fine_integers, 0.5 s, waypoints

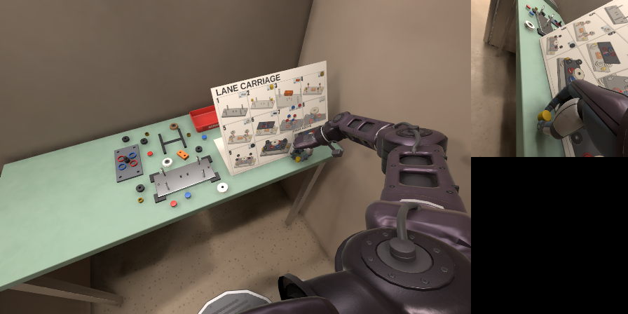R 450 -456 15, 0 0 -100, 66 75 0, 8, tips 13 25 104, 13 54 105, 5 36 62, -8 33 56, -18 33 50. Base. Camera 119 -37 626, 56 -27 -78, -44 -90 0
44958,-45603,1467,-11067,-29373,65,797,1294,2468,10426,1272,5430,10528,516,3621,6248,-843,3346,5555,-1829,3321,5014,0,0,0

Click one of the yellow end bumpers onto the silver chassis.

44944,-45553,2352,-11073,-29375,63,0,1371,3490,10114,1449,4345,10233,515,3622,5999,-845,3346,5433,-1729,3321,4814,0,0,0
